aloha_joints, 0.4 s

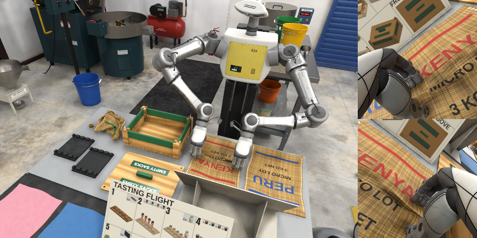R joints 84 45 -118 111 27 -57 120, 642 -120 18, 1 0 -100, 100 -4 1, 43, tips 13 19 134, 25 78 135, 6 79 135, -11 77 131. L joints 51 37 -71 107 21 -77 81, 647 80 18, 2 0 -100, -100 3 -2, 43, tips 14 -20 134, 25 -79 136, 6 -78 135, -11 -77 131. Torso joints 716. Base. Camera 1537 58 918, -76 -25 -60, -33 94 2
[0.883, 0.654, -1.244, 1.861, 0.372, -1.341, 1.411, 0.41, 0.014, -0.020, 0.134, 0.025, -0.079, 0.136, 0.006, -0.078, 0.135, -0.011, -0.077, 0.131, 1.474, 0.784, -2.058, 1.930, 0.468, -0.994, 2.096, 0.42, 0.013, 0.019, 0.134, 0.025, 0.078, 0.135, 0.006, 0.079, 0.135, -0.011, 0.077, 0.131, 0.716, 0.000, 0.000, 0.000]

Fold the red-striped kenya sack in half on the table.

[0.882, 0.653, -1.244, 1.859, 0.372, -1.340, 1.411, 0.28, 0.015, -0.025, 0.134, 0.025, -0.069, 0.135, 0.006, -0.070, 0.135, -0.011, -0.069, 0.131, 1.472, 0.783, -2.059, 1.929, 0.467, -0.994, 2.097, 0.30, 0.015, 0.025, 0.135, 0.025, 0.070, 0.135, 0.006, 0.073, 0.136, -0.011, 0.069, 0.131, 0.716, 0.000, 0.000, 0.000]
